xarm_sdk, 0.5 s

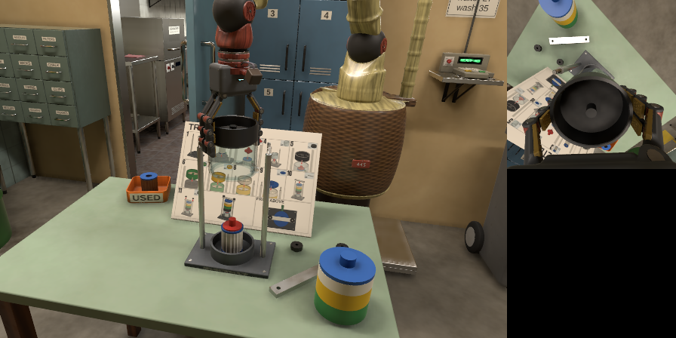R 590 -405 304, -1 1 -100, 60 -80 -1, 110. Camera 1337 -331 572, -92 -3 -40, -5 100 4
arm.set_servo_cartesian([589.8, -405.0, 303.6, -179.4, 0.3, 37.0])
arm.set_gripper_position(707)

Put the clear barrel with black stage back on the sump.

arm.set_servo_cartesian([588.8, -403.9, 178.5, -179.8, 0.2, 37.1])
arm.set_gripper_position(642)
